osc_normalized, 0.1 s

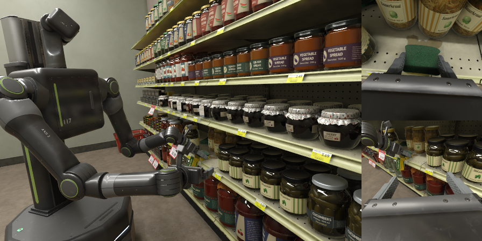R 591 73 90, 3 98 -21, 100 -3 0, 110. L 498 420 18, 53 54 -65, 71 -70 0, 69. Camera 869 -651 411, -40 90 -17, 92 39 -8

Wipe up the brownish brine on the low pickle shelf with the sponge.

[0.000, 0.000, 0.000, 0.000, 0.000, 0.000, -1.00, -0.024, 0.027, 0.001, 0.000, 0.000, 0.000, -0.24]
